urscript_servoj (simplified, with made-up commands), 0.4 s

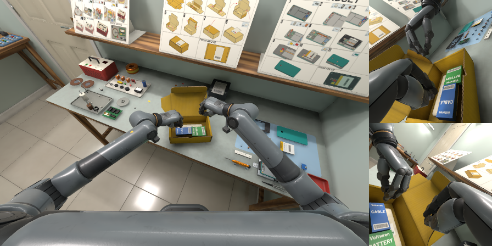R joints 8 36 -25 115 51 -39 -17, 566 -91 938, 31 33 -89, 60 66 46, 0, tips 16 41 123, 24 52 125, 6 50 125, -13 51 121. L joints 15 40 -43 111 49 -34 -12, 527 29 880, 20 -30 -93, -51 78 -36, 0, tips 15 -48 120, 24 -51 125, 6 -51 124, -13 -52 121. Torso joints 724. Base. Head 0 54. Camera 123 -1 1468, 58 0 -81, 0 -100 0
right: servoj([0.1318, 0.6200, -0.4409, 1.9993, 0.8861, -0.6894, -0.2896])
right: rq_move(255)
right: set_thumb([0.016, 0.041, 0.123])
right: set_index([0.024, 0.052, 0.125])
right: set_middle([0.006, 0.050, 0.125])
right: set_ring([-0.013, 0.051, 0.121])
left: servoj([0.2625, 0.6949, -0.7470, 1.9315, 0.8479, -0.5996, -0.2044])
left: rq_move(255)
left: set_thumb([0.015, -0.048, 0.120])
left: set_index([0.024, -0.051, 0.125])
left: set_middle([0.006, -0.051, 0.124])
left: set_ring([-0.013, -0.052, 0.121])
set_torso([0.724])
set_base([0.000, 0.000, 0.0000])
set_head([0.0002, 0.9504])

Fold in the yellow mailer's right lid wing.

right: servoj([0.1632, 0.7060, -0.5021, 1.9887, 1.0431, -0.7458, -0.4145])
right: set_thumb([0.017, 0.044, 0.123])
right: set_index([0.024, 0.049, 0.124])
right: set_middle([0.006, 0.050, 0.124])
right: set_ring([-0.013, 0.052, 0.121])
left: servoj([0.3351, 0.9471, -0.6608, 2.0274, 1.1678, -0.7561, -0.2882])
left: set_thumb([0.022, -0.077, 0.103])
left: set_index([0.022, -0.029, 0.113])
left: set_middle([0.006, -0.040, 0.118])
left: set_ring([-0.014, -0.052, 0.121])
set_base([0.000, 0.000, 0.0003])
